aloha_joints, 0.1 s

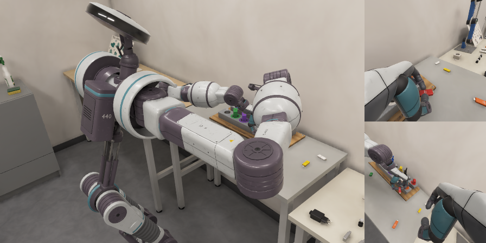R joints 106 94 -80 131 79 -61 26, 531 -405 323, -1 0 -100, 97 25 -1, 15, tips 24 33 133, 26 83 136, 9 54 93. L joints 76 21 -72 98 47 -56 53, 679 -193 99, -17 -36 -92, -89 45 -1, 5, tips 25 -39 133, 27 -73 136, 9 -56 80. Torso joints 498. Base. Camera -432 -1093 1008, 49 72 -50, 79 -61 -9
[1.324, 0.375, -1.252, 1.705, 0.814, -0.974, 0.921, 0.04, 0.025, -0.039, 0.133, 0.027, -0.073, 0.136, 0.009, -0.056, 0.080, 1.854, 1.644, -1.394, 2.291, 1.371, -1.057, 0.461, 0.12, 0.024, 0.033, 0.133, 0.026, 0.083, 0.136, 0.009, 0.054, 0.093, 0.498, 0.000, 0.000, 0.000]

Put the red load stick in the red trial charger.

[1.448, 0.336, -1.309, 1.604, 0.983, -0.988, 0.606, 0.00, 0.025, -0.045, 0.131, 0.028, -0.067, 0.132, 0.009, -0.056, 0.080, 1.854, 1.645, -1.394, 2.292, 1.372, -1.056, 0.460, 0.12, 0.025, 0.034, 0.134, 0.025, 0.083, 0.136, 0.009, 0.054, 0.092, 0.498, 0.000, 0.000, 0.000]
